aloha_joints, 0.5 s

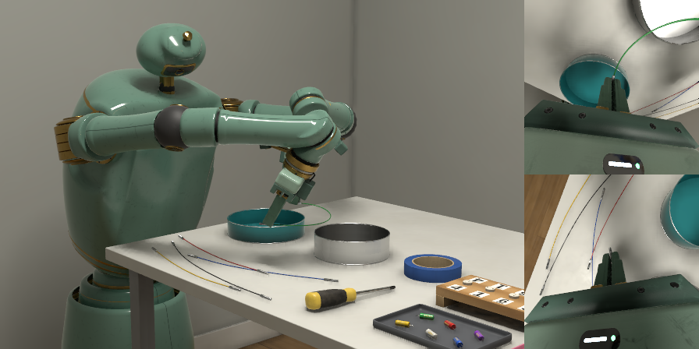R joints 123 3 -110 38 -124 154 -59, 620 -124 97, -46 -14 -87, -44 89 9, 4. L joints 112 22 -77 94 145 -126 -40, 535 58 96, -13 -7 -99, 36 -93 2, 4. Torso joints 113. Camera 1760 -1430 524, -65 73 -19, 75 66 -1
[1.958, 0.381, -1.346, 1.647, 2.532, -2.208, -0.693, 0.03, 2.153, 0.047, -1.926, 0.670, -2.170, 2.693, -1.021, 0.03, 0.113]

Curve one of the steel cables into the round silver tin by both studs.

[1.965, 0.398, -1.343, 1.434, 2.505, -2.215, -0.714, 0.00, 1.922, 0.158, -1.291, 0.906, -2.134, 2.406, 0.289, 0.00, 0.111]
